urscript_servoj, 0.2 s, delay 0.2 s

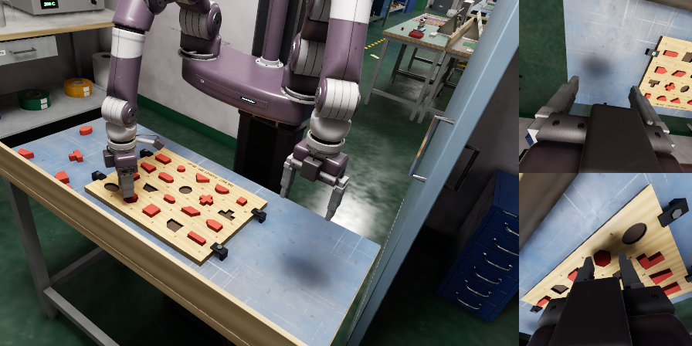R joints -14 48 31 84 0 17 42, 439 -95 57, -1 0 -100, -48 -88 1, 46. L joints 32 25 14 110 0 30 -32, 371 382 235, 1 0 -100, 0 -100 0, 94. Torso joints 798. Base. Camera 953 564 682, -74 -39 -55, -54 83 15
servoj([-0.2397, 0.8460, 0.5469, 1.4621, 0.0086, 0.2955, 0.7328]) # right
rq_move(130) # right
servoj([0.5554, 0.4411, 0.2475, 1.9216, 0.0066, 0.5230, -0.5608]) # left
rq_move(0) # left
set_torso([0.798])
set_base([0.000, 0.000, 0.0000])

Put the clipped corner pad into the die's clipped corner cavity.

servoj([-0.0406, 0.8591, 0.5269, 1.4309, 0.0035, 0.3339, 0.4586]) # right
rq_move(121) # right
set_base([0.000, 0.000, 0.0001])
